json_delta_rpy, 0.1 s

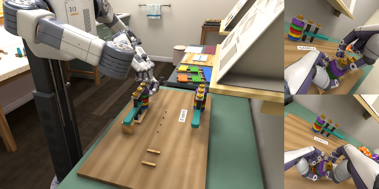R 369 82 160, 0 0 -100, 97 -26 0, 30, tips 15 24 124, 24 69 126, 7 69 125, -10 40 66, -21 39 59. L 370 89 103, -23 -91 -34, -97 24 0, 31, tips 15 -16 124, 16 -78 125, 6 -45 63, -10 -43 56, -22 -42 51. Base. Camera 687 -747 567, -32 83 -46, 93 36 -1

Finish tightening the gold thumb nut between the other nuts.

{"right": {"position": {"x": -0.1, "y": -0.4, "z": 9.6}, "rotation": {"roll": 0.1, "pitch": 0.0, "yaw": 0.2}, "grip": 0.34, "thumb": {"thumb_x": 0.1, "thumb_y": -1.0, "thumb_z": 0.0}, "middle": {"middle_x": 0.0, "middle_y": 1.3, "middle_z": -0.1}}, "left": {"grip": 0.16}}
